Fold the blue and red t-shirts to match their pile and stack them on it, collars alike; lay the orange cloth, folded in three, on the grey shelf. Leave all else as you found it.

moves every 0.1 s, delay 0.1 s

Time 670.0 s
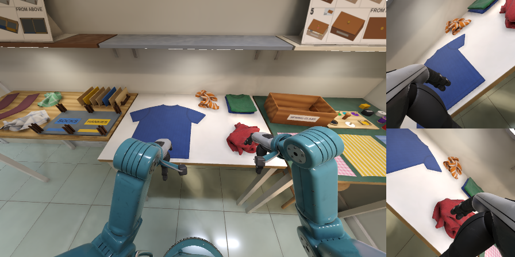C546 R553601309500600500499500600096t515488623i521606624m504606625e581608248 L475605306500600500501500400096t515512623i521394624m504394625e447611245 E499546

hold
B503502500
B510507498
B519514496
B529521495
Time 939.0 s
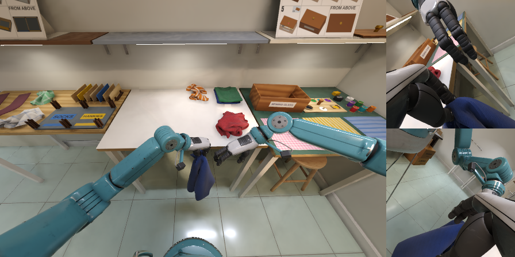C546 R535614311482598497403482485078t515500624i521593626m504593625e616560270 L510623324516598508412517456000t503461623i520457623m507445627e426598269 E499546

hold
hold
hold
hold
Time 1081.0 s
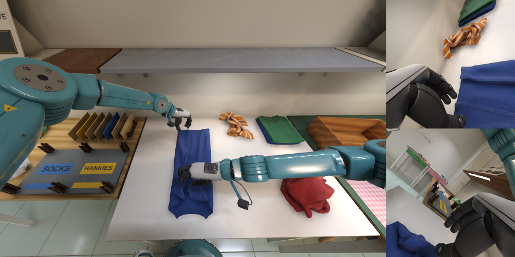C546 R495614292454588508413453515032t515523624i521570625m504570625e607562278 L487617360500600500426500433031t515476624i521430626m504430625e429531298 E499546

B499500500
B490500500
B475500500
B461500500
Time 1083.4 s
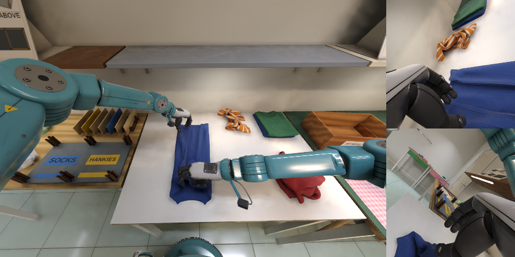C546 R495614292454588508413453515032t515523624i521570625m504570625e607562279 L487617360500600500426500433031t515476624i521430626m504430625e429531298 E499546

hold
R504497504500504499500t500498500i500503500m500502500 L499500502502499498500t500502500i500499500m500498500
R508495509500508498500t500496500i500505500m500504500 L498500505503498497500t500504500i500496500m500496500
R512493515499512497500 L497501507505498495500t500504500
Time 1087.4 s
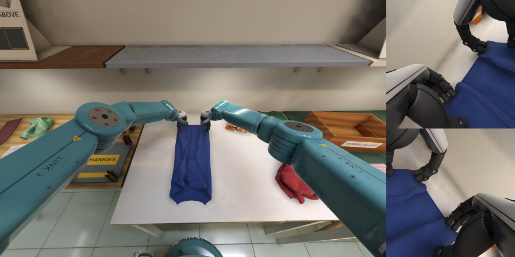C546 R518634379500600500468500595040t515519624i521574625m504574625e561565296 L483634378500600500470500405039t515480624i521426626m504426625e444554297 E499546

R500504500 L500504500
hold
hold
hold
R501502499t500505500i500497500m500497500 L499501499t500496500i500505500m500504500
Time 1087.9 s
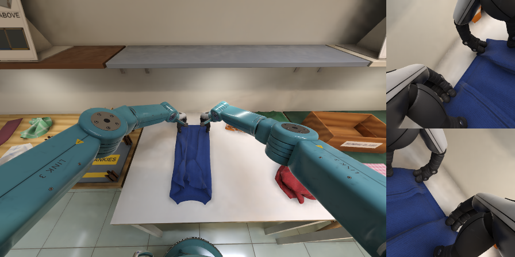C546 R518635379500600500468500595040t515519624i521574625m504574625e560566296 L483635378500600500470500405039t515480624i521426626m504426625e445556297 E499546

R501502498t500506500i500496500m500496500 L499501498t500495500m500505500
R501502497 L499501497t500495500i500506500m500505500
R502501496t500505500i500496500m500496500 L499501497t500496500i500506500m500505500e492499501
Rt500504500i500496500m500496500 L499501497t500496500i500506500m500505500e492501500
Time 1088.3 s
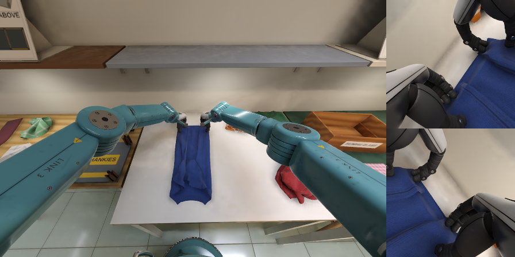C546 R518635378500600501468499595032t515524624i521571625m504570625e562566296 L483635377500600500470500405030t515476624i521431626m504431625e443555298 E499546

R501502497t500504500 L499501497i500506500m500505500e494500500
R501502497t500504500i500496500m500496501 L499501497t500496500i500507500m500505500e494499500
R502502497t500504500i500496500m500496501 L499501497t500496500i500507500m500505500e494500500
R502501497t500504500 L499501497t500496500i500507499m500505500
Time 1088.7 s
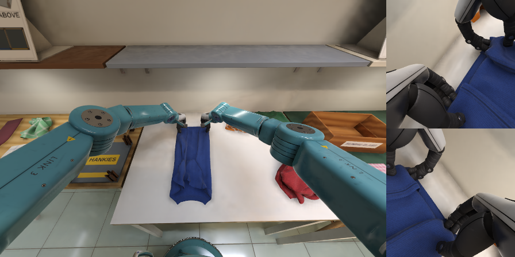C546 R518634377500600501468499595023t515529624i521567625m504567625e564566296 L482635376500600500470500405020t515472624i522437626m504437625e440555298 E499546

R502502497t500504500i500496500m500495500 L499501497t500496500i499508499m500505500
R502502497t500504500i500496500m500495500 L499501497t500496500i499507499m500505500
R502502497t500504500i500496500m500495500 L499501498t500496500i500506500m500505500e494502500
Rt500504500i500496500m500495500 L499501499t500495500i500506500m500505500e494504499
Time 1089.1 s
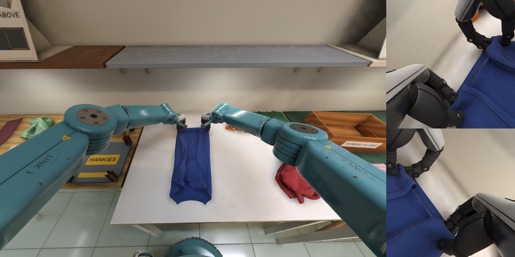C546 R518634376500600501468499595014t515533624i521562625m504562625e566566295 L482635375500600500470500405010t515468624i521444626m504443625e438554298 E499546

R502502499t500504500i500496500m500494500 L499501499t500495500i500506500m500505500e496504499
R502502499t500505500i500495500 Lt500494500i500508498m500506500
Rt500506500i500495500m500494500 Lt500493500m500506500
Rt500506500i500494500m500494500 Lt500497499i500504499m500507499
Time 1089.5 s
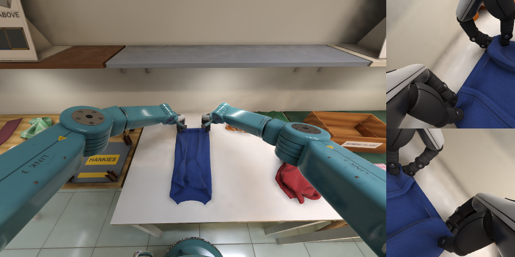C546 R518634376500600501468499595008t515535625i521559626m504558626e567566295 L482635375500600500470500405004t515466626i522449626m504447627e437555298 E499546

Rt500507499i500493499m500493499 Lt500488496i499508497m500505497
Rt500504499i500492499m500499499 Lt502475491i497515494m500509495
Ri500492499 Lt503464485i496522489m501512493
Rt500512497i500493498m500495498 Lt503463483i495523488m501513493
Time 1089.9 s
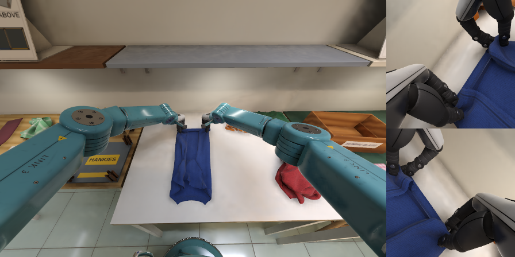C546 R518634376500600501468499595004t516536626i521555627m504555626e567565296 L482635375500600500470500405001t516466625i525450626m503449626e437555298 E499546

Rt502524491i499487494m500490496 Li493522489
Rt503535484i498480489m501486494 Li495523488
Rt504538482i498479489m501487494
Lm496512493
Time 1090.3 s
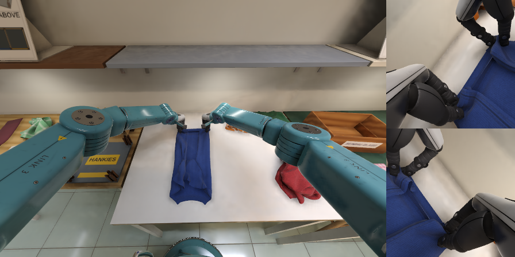C546 R519634376500600501468499595001t516537626i521553626m505553626e567566296 L482635375500600500470500405000t516465625i522450626m509450626e437555298 E499546

R501499497 L500498498
R501493494501500500500 L500492495501501499500e487494501
R501486491503500501500 L499484492503500499500e478488501
R501478487504500501500 L499477489504500499500e475481501
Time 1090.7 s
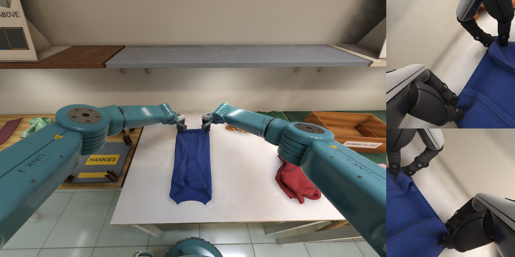C546 R519632373500600502468498595001t516537626i520554626m505553626e572564295 L482632373501600501470501405000t516465625i522450626m509450626e432552298 E499546

R501475484504500501500 L499475486505500499500e475478499
R500475483504499502500 L499475484505501498500e475480498
R500476483504499502500m500487493 L499476482504502498500
R500477482505498502500 L499477481504502498500
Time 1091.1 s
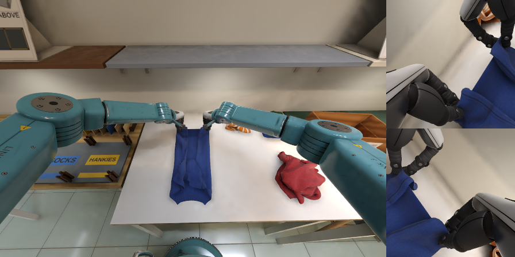C546 R519622367497600508468491594001t516537626i520554626m505553626e583561293 L482622367503600509469509405000t516465625i522450626m509450626e421544297 E499546

R500477481505497502500 L499478481504502499500
R500478479504497502500 L499479479505503499500
R500480478504497502500e519493493 L499480478505504498500
R500482477505497502500e519494492 L499482477504504498500
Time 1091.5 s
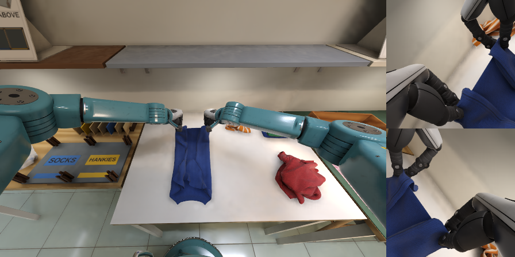C546 R518612359494599516465483592001t516538625i520554626m504553626e593559290 L481612359506599516466517408000t516465625i522450626m509450626e410540294 E499546

R500483476505496502500 L499483476504504498500
R500484476504496502500 L499483475505504498500
R500486475504496502500 L498486474505504498500e481497490
R499488473505496502500 L498488473505504498500e483498490
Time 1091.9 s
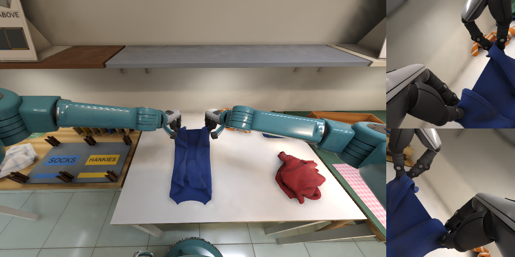C546 R518604349490597523460475588001t516538625i520554626m504553626e600558285 L481604348510597523461525411000t516465625i522450626m509450626e401538290 E499546

R500492472505495502500 L499492472504504498500
R500496471504495503500 L499496471504505497500
R500500470504496503500 L499500470504505497500
R500501470504496502500 L498502470504504498500
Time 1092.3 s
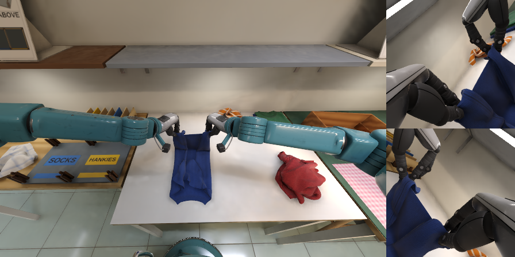C546 R518601336485595529456467583001t516538625i520555626m504553626e607560279 L480601336515595529456533416000t516465625i522450626m508450626e394541285 E499546

R500503470504496502500e511506487 L499504470504504498500e488510490
R500506471504496502500 L499506471504504498500
R500507475503497502500 L499507475503503498500
R499506482502498502500 L499506482502502499500
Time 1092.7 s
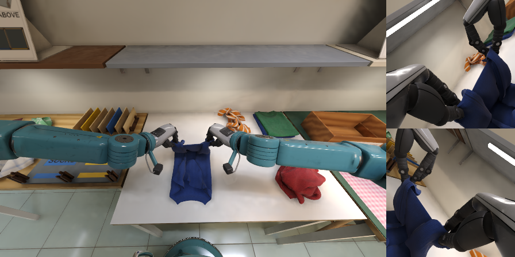C546 R517603324480592534452461578001t516538625i520555626m504553626e611564273 L480603324520592534453539421000t516465625i522450626m508450626e389546280 E499546

R500504490 L499504490501502499500
R500502496500499500500
L500501499
hold
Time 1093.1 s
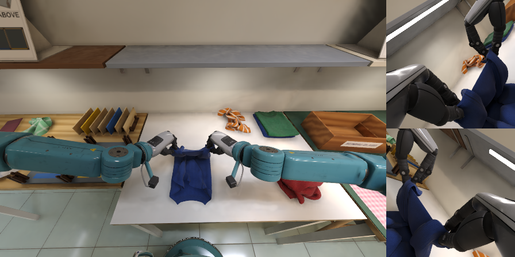C546 R517604320478591535451459577000t516538625i520555626m504553626e612565272 L480604320522591535452541422000t516465625i521450626m508450626e387548279 E499546

hold
hold
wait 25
R500502495 L500503495501500500500
R500505489501499501500 L499505490501501500500
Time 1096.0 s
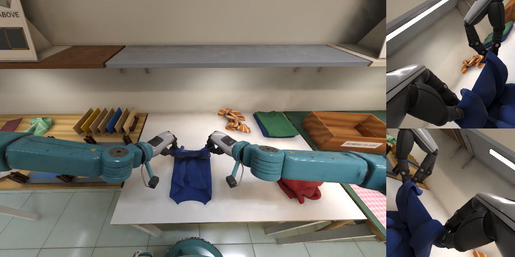C546 R517604320478591535451459577000t516538625i520555626m504553626e612565272 L480604320522591535452541422000t516465625i521451625m508450625e387549279 E499546

R500509484502498502500 L499508484502502499500
R500511481503497502500 L499511481503502498500e494512492
R499513480503497502500 L498513479503502498500
R499514480503498502500 L498514480502503498500
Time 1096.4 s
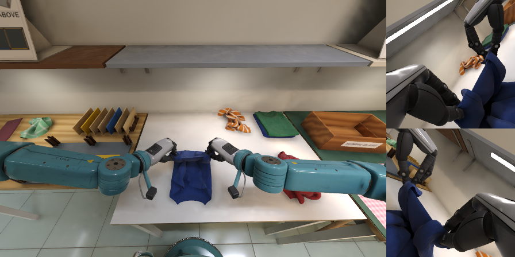C546 R517608313475590537450456574000t516538625i520555626m504553626e614570266 L479608313524590537451544425000t516465625i521451625m508450625e385554275 E499546

R500516481502498502500 L499516481502503498500
R500516482503498502500e503510488 L499516482503502498500
R500517483503498502500 L499517482503502498500
R500518483503498502500 L499518483503502498500
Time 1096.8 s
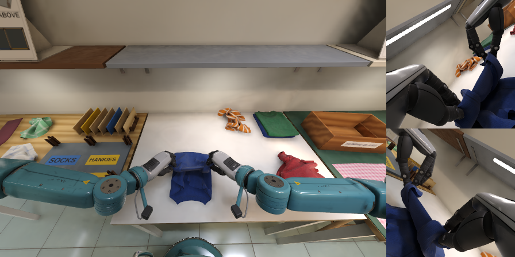C546 R516615305471587540449451571000t516539625i520555626m504553626e615575261 L479615305528587540450549429000t516465625i521451625m508450625e383562270 E499546

R500519484502498502500 L498519485503502498500e499514491
R500519486502499502500 L498519486503501498500
R500520488503499502500 L499520488502501498500
R500521489503498502500 L499521489502502498500
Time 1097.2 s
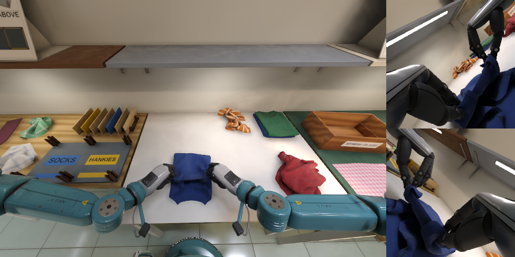C546 R516623299468585542449447568000t516539625i520555626m504553626e616580254 L478623298532585543450553432000t516465625i521451625m508451625e383568266 E499546

R499517492502498502500 L499517492502502499500
R499511495 L499512495501501499500
R500506498 L500506497
L500502499
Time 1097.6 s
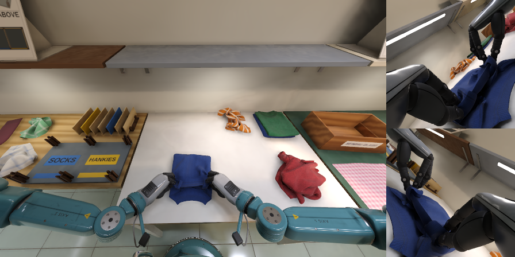C546 R516629296465583544449444565000t516539625i520555626m504553626e615582251 L478629295534583544449556434000t516465625i521451625m508451625e383572264 E499546

hold
hold
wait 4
R500501500499500499500t503535483 L500501500499500501500
R500501500497500497500t502529487i499481491m501491495 L500501500497500503500t502469487i498517491m497508495
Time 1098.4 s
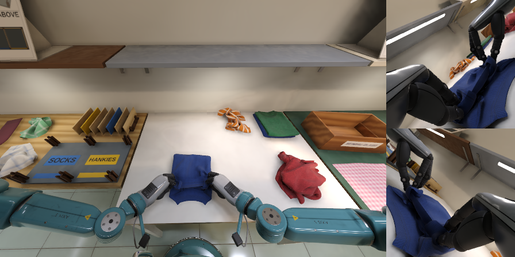C546 R516629296466584543448445566000t516539625i520555626m504553626e615582251 L478629295534583544449555434000t516465625i521451625m508451625e383572264 E499546

R500501499494499495500t500510495i500496497m500502498 L500501499494501505500t501487495i499501498m497497499
R501501498492498494500t499492499i500511500m500512500 L499501498492502506500t500504499i500486500m497485501
R501501496491498493500t497487499i499513499m499512499 L499501496491503507500t500509499i500484501m498484501e502486511
R502501495491497492500t498485500i499512499m500513500 L498502495491503508500t500512500i500483500m498484500e503485513
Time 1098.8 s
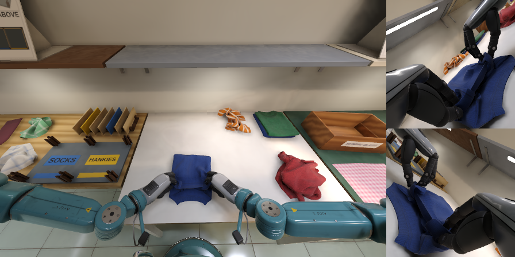C546 R516630294473590533443457570013t516534624i522563626m504562626e615580255 L478630294527590534443543430012t516467624i521440625m505439626e384568267 E499546

R502500493491496492500t499490500m500506500 L499501494491503508500i500490500m499492500e503485513
R502501492491496492500t500497500i499502500m500502500 L499500493491504507500t500503500i500497499m500498499
R501500492492496493500i500499500 L499500492492504507500i500501500m500501500
R501501491493495493500t500501500 L499501491492504507500
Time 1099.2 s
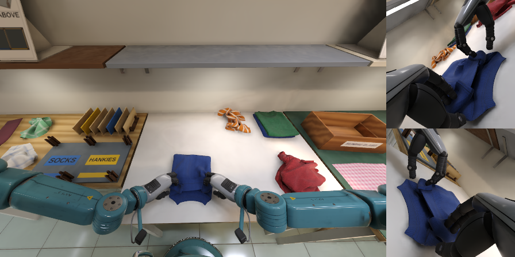C546 R517631291482596520435473571028t515525624i521569625m504568625e614576261 L477631291518596521435528429028t515475624i521431625m504432625e385562272 E499546

R501500491494495494500e498490513 L499500491493505506500
R500500491495495495500 L500500491495505505500e502493505
R500500491496495496500 L500500490496505504500e501497502
R500500490496495496500 L500500489496505503500e500499500
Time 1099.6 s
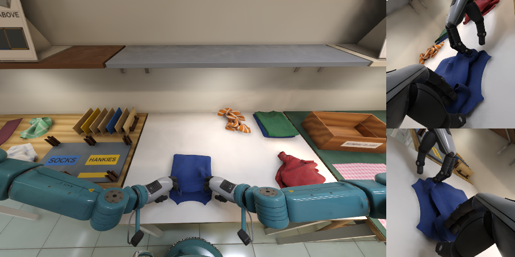C546 R518631286488599512428483567027t515526624i521568625m504568625e613572265 L476631286512599512429517432027t515474624i521432626m504433625e386559275 E499546

R501500490498496498500 L500500490498504502500
R500499491499496499500 L500498492499504501500
R500496493 L500496493
R500491495500498501500 L499492495500501500500
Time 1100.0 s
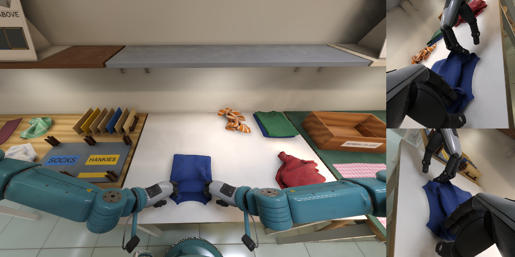C546 R518630282490599509424487564027t515526624i521568625m504568625e614571266 L476630282510599509425514436027t515474624i521432626m504433625e386558275 E499546

R502486500501497502500 L498487499501503498500e490493491
R504482506502496503500 L496482505503505497500e485490486
R504479515503499503500 L495479515503501497500e487488488
R503479525503504503500 L497479526503496497500e492487495
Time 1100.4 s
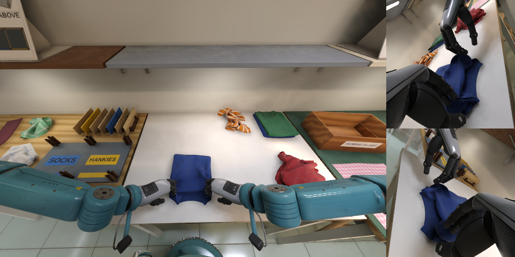C546 R519623285486598511422482560027t515526624i521568625m504568625e617566265 L475623285514598512423518439027t515474624i521432626m504433625e381554270 E499546

R501482535502509502500 L499481535502491498500e501487505
R499486539501512501500 L500485538501488499500e506489511
R499492526500508500500 L501492526500491499500
R499497509500503500500 L500497510
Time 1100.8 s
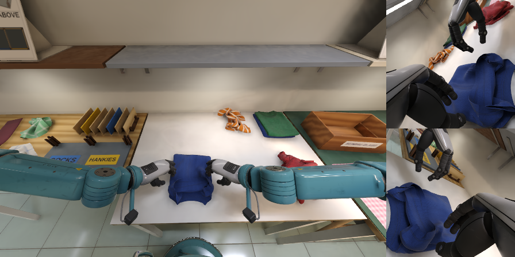C546 R519617299486598514431480570027t515526624i521568625m504568625e615563269 L475617298515598515432521429027t515474624i521432626m504433625e382550273 E499546

hold
hold
R499500500499497499500 L502501499499504501500
R498501500499493498500 L503501499499508502500
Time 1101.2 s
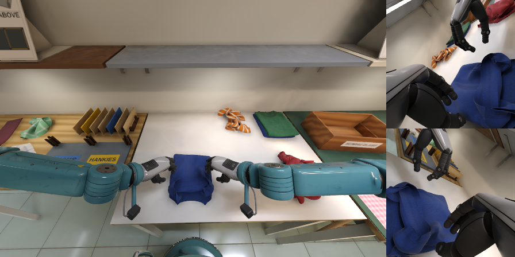C546 R519617299486598514430480569027t515526624i521568625m504568625e615562270 L475617299514598514431520430027t515474624i521432626m504433625e382549273 E499546

R497501499498489498500 L504500498498511503500
R496500498497486497500 L504500498497514503500
R495500498497484496500 L505501498497515504500
R495501499498484496500 L505502497497516504500
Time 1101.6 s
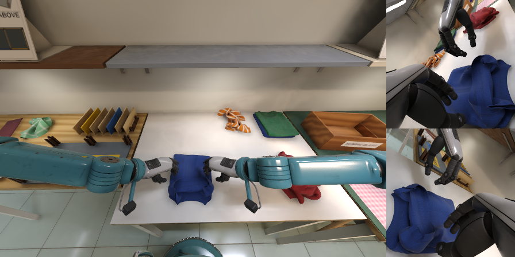C546 R517617298488599508417486554027t515526624i521568625m504568625e614557273 L477617297512599509418515445027t515474624i521432626m504433625e385543277 E499546

R496502499498485496500 L505502497498516504500
R496502497497485496500e491480515 L505502497498515503500
R496503497498484496500e489478516 L505504497498515504500
R496504498498485496500 L504505497498515504500
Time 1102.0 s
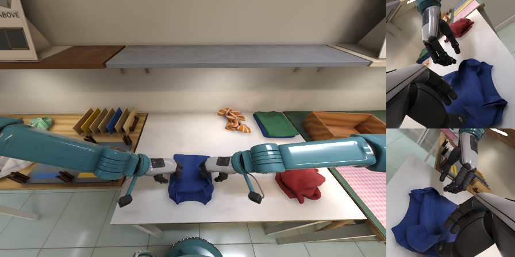C546 R516618297493600503406492534027t515526624i521568625m504568625e610549279 L479619296508600503407508465027t515474624i521432626m504433625e392533283 E499546

R497508497498486496500 L504509497498515504500
R497512497499486496500 L504513497499514504500
R498516497499488497500 L503517497499511504500
R498518498499491498500 L502518497499509503500
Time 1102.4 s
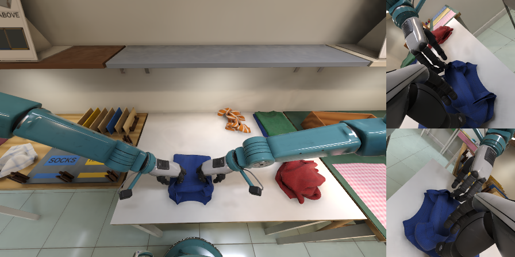C546 R515623296498600500401498515027t515526624i521568625m504568625e604545285 L480624295502600501401502484027t515474624i521432626m504433625e403527289 E499546

R499515498500494498500 L501515497499506502500
R499510498500496499500 L501510499500504501500
R500505499500498499500 L501505500
Rt500502500i500499500m500499500
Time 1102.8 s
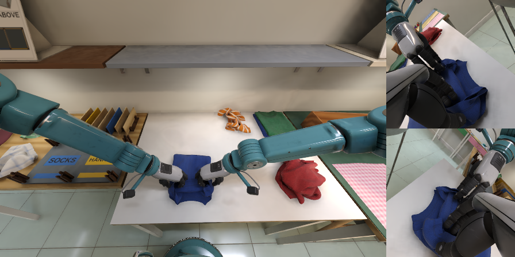C546 R514628295500600500400500508027t515526624i521568625m504568625e601545287 L481629294500600500400500491027t515474624i521432626m504433625e407529292 E499546

Rt501506499i500496499m500498499
Rt501508498m500497499
Rt500506499
Rt500501500m500499500
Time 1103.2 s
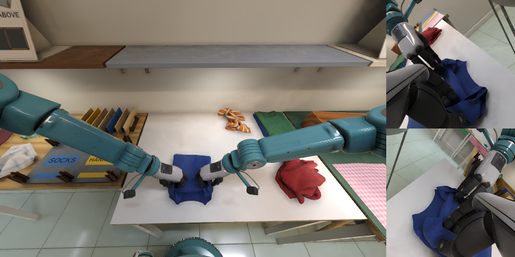C546 R514628295500600500400500508017t516532623i521564624m504565624e601545287 L481629294500600500400500491027t515474624i521432626m504433625e407529292 E499546

Rt500498501i500501501
Rt500497501
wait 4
Rm500499500 Lt500499500i500502500m500501500
Rt500508498i499494498m500497499 Lt500495500i500506500m500505500
Rt501518494i499488496m500493498
Rt503527489i499482494m501490497 Lt500495500i500506500m500505500
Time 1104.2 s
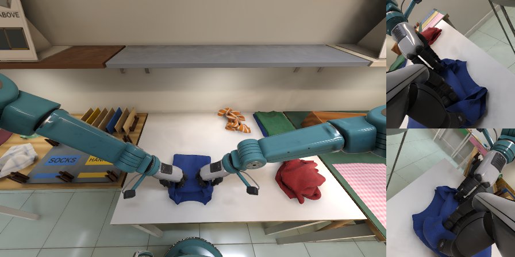C546 R514628295500600500400500508009t516537622i521560624m504562624e601545287 L481629294500600500400500491020t516471624i521437626m504436625e407529292 E499546

Rt503522490 Lt500496500i500506500m500505500
Ri500488495m500494498 Lt500496500i500506500m500505500
Rt503517493i499487495m500496499 Lt499496500i500506500m500505500
Ri499486495m500496499 Lt499496500i500507500m500505500
